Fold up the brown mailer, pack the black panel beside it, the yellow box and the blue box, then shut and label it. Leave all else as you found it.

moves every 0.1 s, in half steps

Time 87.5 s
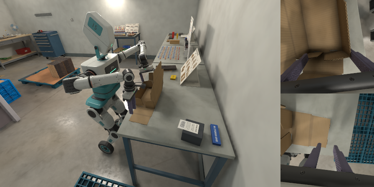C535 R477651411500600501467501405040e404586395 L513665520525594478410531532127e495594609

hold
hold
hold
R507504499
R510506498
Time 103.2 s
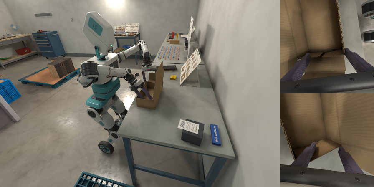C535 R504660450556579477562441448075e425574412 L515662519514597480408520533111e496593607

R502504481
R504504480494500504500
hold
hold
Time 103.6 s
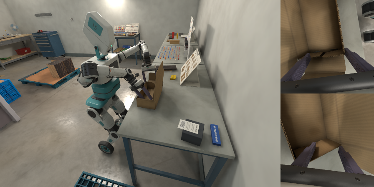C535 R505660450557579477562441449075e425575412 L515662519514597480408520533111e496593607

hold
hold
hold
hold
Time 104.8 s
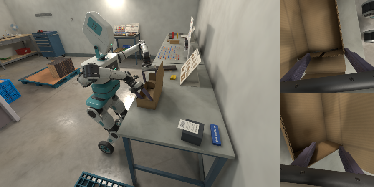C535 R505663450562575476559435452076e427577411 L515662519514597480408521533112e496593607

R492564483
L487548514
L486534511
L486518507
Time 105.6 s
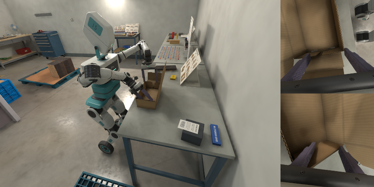C535 R505664449563573473558433454077e428578412 L512657521506599485406511533110e496592604

L496462514
L496464514
L499478508
hold
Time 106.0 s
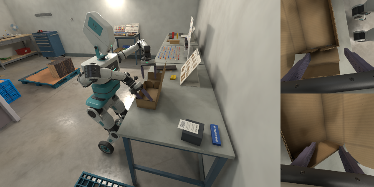C535 R505664449563573473558433454077e428578412 L510650524505599485406510533110e494589607

hold
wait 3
L507506494
hold
L506506496
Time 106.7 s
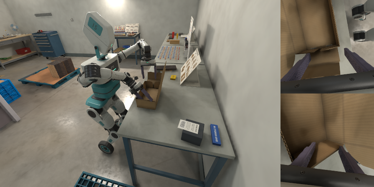C535 R505664449563573473558433454077e428578412 L511651523505599485406510533110e495589607

hold
hold
R493542491
R495530491
R497526492
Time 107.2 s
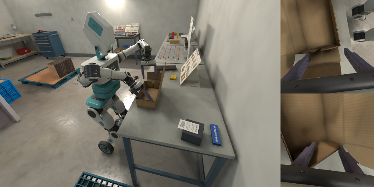C535 R505663448561575474560435453076e427577412 L511651523505599485406510533110e495590607

hold
R496536494505502513500
R495546491502502512500
R491558490501502513500
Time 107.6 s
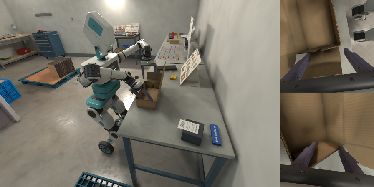C535 R505663448560575473560435454076e428577412 L511651523505599485406510533110e495589607

R491566490
R490566489505504518500
hold
R489564491508502523500
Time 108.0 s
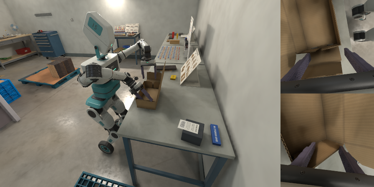C535 R505664448563572470557431455078e429578413 L511651524505599485406510533110e495589607

R489564491509502524507
R486562492507500525500
hold
hold
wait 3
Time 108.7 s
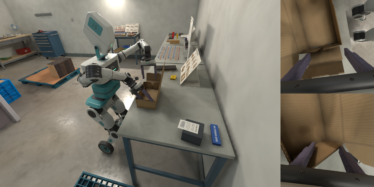C535 R506664448563572471557432454078e429578412 L511651524505599485406510533110e495589607

L509504460490496509472e506500485
L511504424479494517500
L513506414474494519500
L513512420474492519500
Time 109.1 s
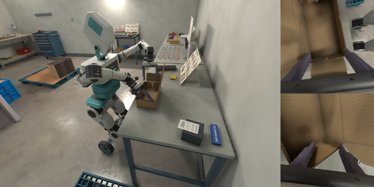C535 R506664448563572471557432454079e429578412 L512651511496596473404504529095e497592602

L512536438481494514500
L509562458488496508500
L505584478
L504592491497500501500e507534503
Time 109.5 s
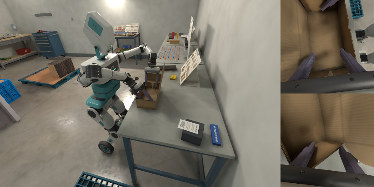C535 R506664448563572471557432454079e429578412 L513663502490593463403500525082e501600599

L503578497497500501500e504528506
L505560498e503522503
L505544498
L503532497
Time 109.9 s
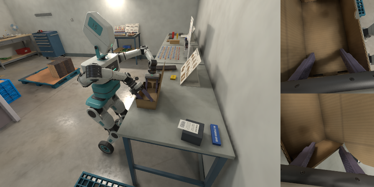C535 R506664448563572471557432454079e429578412 L513677502490592462403500525082e502605599

L503528497
L503532499
L503544499
L503552499
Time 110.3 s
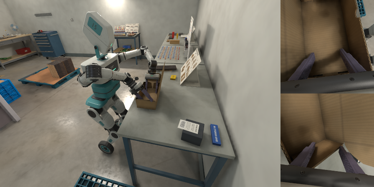C535 R506664448563572471557431454078e430578412 L513677502490591461403500525082e502606599

L503554499
hold
hold
R487548494507498525500
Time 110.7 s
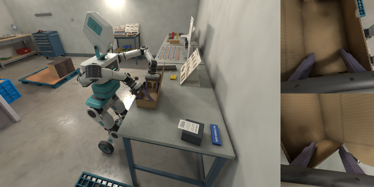C535 R506664448563572471557432454078e430578412 L513677502490591461403500525082e502606599

R489534495509496526500
R492522492508494523500
R496510494506494516500
R499500493503494512500
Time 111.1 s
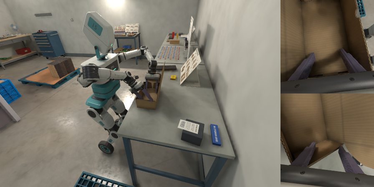C535 R505663448559578477564438454075e426578410 L513677501490591461403500525082e502606599

R501490494503496508500
R502488490503498503500
R506490487
hold
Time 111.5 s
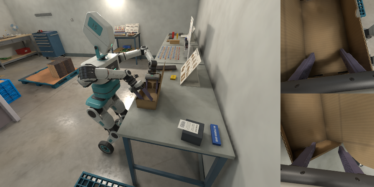C535 R505660447558579479566440454075e423577408 L513677501490591461403500525082e502606599

R504502491499500502500
hold
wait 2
R504514491
R504522491
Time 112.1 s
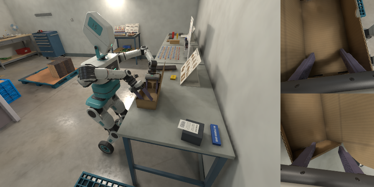C535 R505660447558579480566440454075e422577408 L513677501490591460403500525082e502606599

R502532490
R500536489
R500538489
R498546488
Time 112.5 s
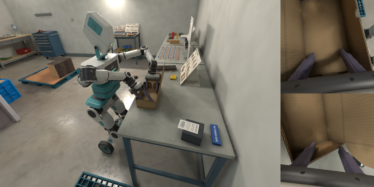C535 R505663447560577479564438455075e424579407 L513677501490591460403500525082e502606599

R498552490e515530491
R496558489e516536489
R496560489
hold
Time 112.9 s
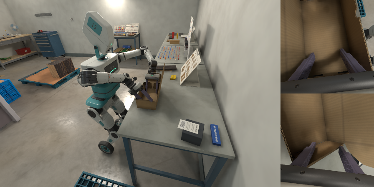C535 R505664447564574478561434456077e425583405 L513677501490591460403500525082e502606599

hold
hold
hold
hold
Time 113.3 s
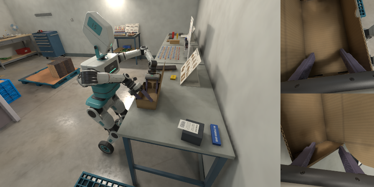C535 R505664447564573478561433457077e425583405 L513677501490591460403500525082e502606599

hold
hold
hold
hold
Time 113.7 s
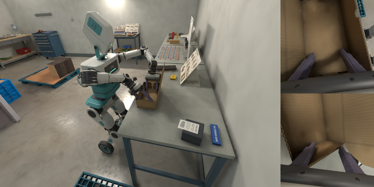C535 R505664447564573478561433457077e425583405 L513677501490591460403500525082e502606599

hold
hold
hold
R492554492504500521506
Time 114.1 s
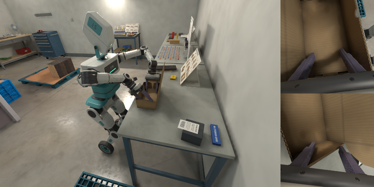C535 R505664447564573478560434456077e425583405 L513677501490591460403500525082e502606599

hold
hold
hold
hold
